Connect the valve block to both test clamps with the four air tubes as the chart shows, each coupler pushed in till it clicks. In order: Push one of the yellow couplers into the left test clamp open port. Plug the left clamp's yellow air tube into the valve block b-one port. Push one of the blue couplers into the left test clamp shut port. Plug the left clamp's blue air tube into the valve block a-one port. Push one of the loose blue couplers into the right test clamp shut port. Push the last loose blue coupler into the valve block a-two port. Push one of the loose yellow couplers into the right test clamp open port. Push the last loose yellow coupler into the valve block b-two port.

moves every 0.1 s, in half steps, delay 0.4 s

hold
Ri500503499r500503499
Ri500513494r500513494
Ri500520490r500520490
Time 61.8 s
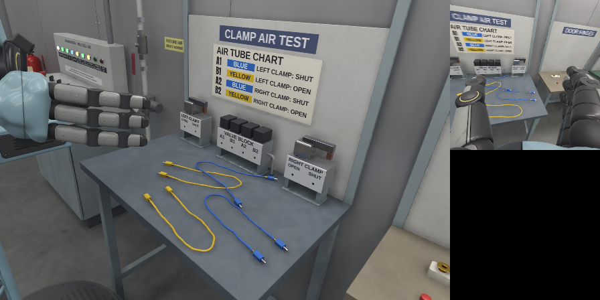C525 R454540372584516552554494416152t500408676i530590678m500590678r470590678e379423379

Ri500528482r500528482
Ri500522485r500522485
Ri500515489r500515489
Ri500507494r500507494
hold
Ri500501499r500501499
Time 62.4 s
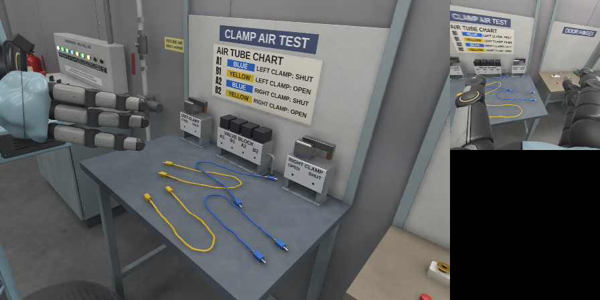C525 R454540372584516552554494416152t500407676i530617663m500590678r470617663e379423379

R500492500t500504500m500497500
R500482500t500507500m500493500
R500480502t500510500m500490500e499490524
Rt500511500m500489500
Rt500510499m500490499
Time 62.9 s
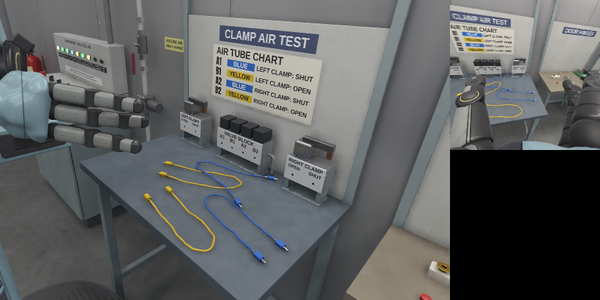C525 R454540372584516552554494416152t500408676i530622660m500590678r470622660e379423379

R500500498t500508499m500490499
Rt500506499m500490499
Rt500506500m500489500
Rt500507500m500489500
Rt500508500m500488500
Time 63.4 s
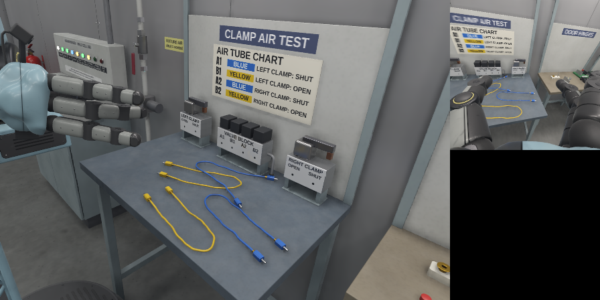C525 R454537372584516552554494416126t500423676i530623659m500573678r470623659e379422382

Rt500509500m500488500
Rt500509500m500488500
Rt500509500m500488498
Rt500509500m500488492
R500502502t500509500m500489488
